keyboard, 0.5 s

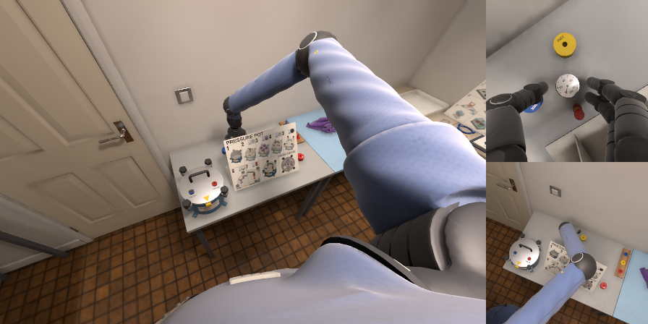R -29 838 846, 7 96 28, 97 1 -25, 68, tips 0 -46 176, 15 44 178, -15 44 178. Base. Head -19 50. Camera 903, 0 77 63, 100 0 0

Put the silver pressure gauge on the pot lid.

> f16 w4
